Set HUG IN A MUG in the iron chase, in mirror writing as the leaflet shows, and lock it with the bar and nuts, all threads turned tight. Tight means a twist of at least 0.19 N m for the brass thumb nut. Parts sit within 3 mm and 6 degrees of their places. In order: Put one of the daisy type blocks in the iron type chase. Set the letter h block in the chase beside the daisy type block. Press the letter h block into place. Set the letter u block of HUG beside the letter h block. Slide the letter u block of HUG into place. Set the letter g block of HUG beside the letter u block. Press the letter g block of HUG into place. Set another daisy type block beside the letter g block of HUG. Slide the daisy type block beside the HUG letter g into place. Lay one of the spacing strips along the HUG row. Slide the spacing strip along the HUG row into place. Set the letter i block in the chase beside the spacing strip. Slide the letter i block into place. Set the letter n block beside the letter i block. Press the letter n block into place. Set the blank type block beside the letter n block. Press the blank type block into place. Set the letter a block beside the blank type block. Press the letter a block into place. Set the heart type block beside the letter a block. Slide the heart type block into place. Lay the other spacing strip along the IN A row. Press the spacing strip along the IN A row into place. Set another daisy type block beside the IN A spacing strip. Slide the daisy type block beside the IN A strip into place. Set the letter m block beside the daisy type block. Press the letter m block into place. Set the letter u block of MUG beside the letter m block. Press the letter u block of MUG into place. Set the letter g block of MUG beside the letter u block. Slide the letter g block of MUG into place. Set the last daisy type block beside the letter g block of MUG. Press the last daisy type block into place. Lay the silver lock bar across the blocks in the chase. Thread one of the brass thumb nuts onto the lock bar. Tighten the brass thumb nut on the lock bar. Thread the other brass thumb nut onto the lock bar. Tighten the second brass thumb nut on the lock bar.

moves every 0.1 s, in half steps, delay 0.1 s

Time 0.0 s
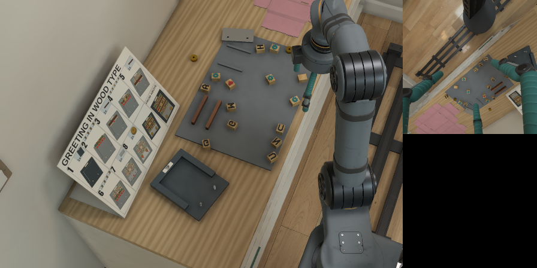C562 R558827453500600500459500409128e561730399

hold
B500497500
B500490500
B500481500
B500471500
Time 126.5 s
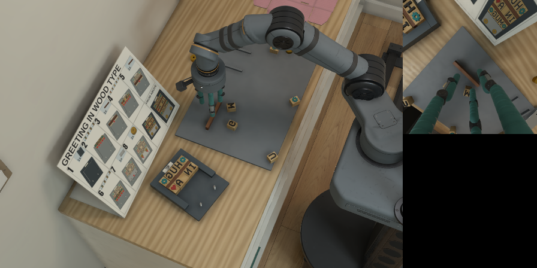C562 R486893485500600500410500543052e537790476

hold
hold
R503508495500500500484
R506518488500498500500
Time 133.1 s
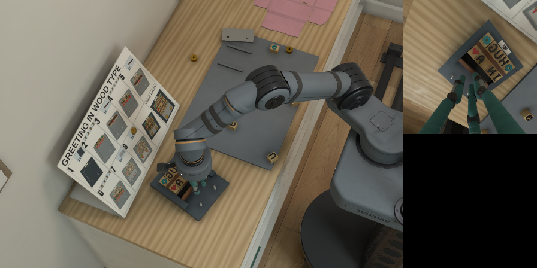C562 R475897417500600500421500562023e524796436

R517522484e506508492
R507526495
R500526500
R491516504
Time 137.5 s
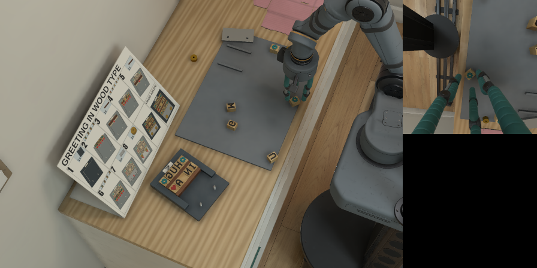C562 R553894492500600500410500457044e584771479

R500538500502500501492
R500528500
R500516500
hold
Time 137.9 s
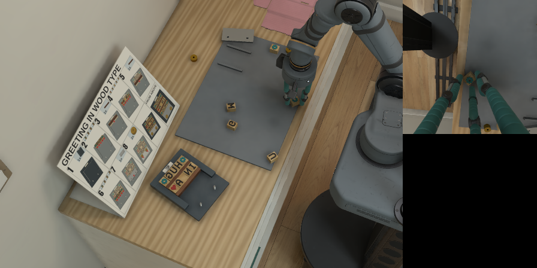C562 R553901492500600500410500457036e579775481

R500502500
hold
R501500498500500500485
hold
hold
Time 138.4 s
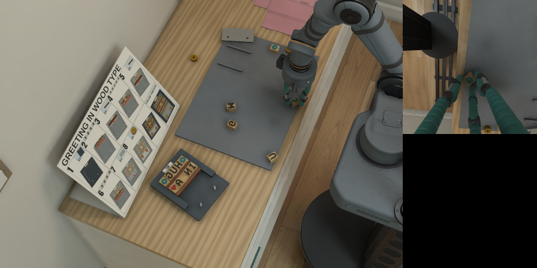C562 R553902491500600501410500457036e578775481

hold
hold
hold
R500500500500500500494
hold
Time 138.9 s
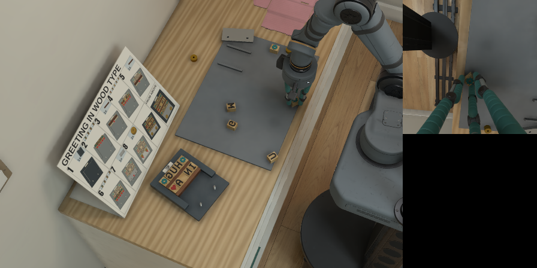C562 R553902491500600501410500457027e578775481

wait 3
R500478500
R500454500
R496438496498504499500
R487436487498508499500
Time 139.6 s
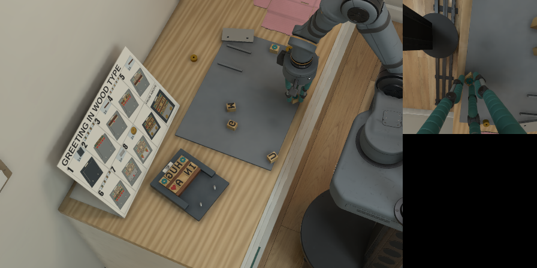C562 R553895491500600501410500457027e582772480

R464450468500514500500
R445470450500524500500
R424488428499532497500
R410498416498538499500
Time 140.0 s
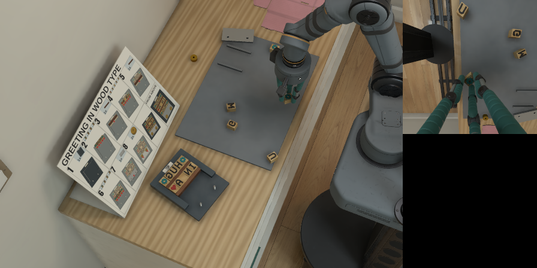C562 R544886483500600500404500471027e584768474

R404502411500542500500e430518465
R405500409499542502500
R407500410499542502500
R404500411499542502500
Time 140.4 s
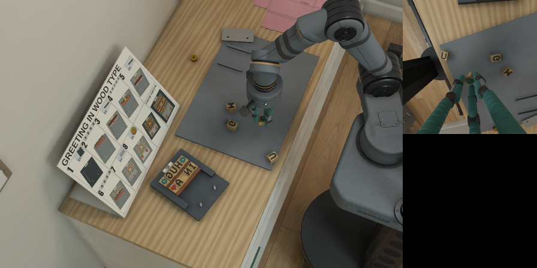C562 R523886464501600501400501502027e568772467

R402504410499542502500
R404508411499542502500
R406514412501542503500
R408522413501542503500
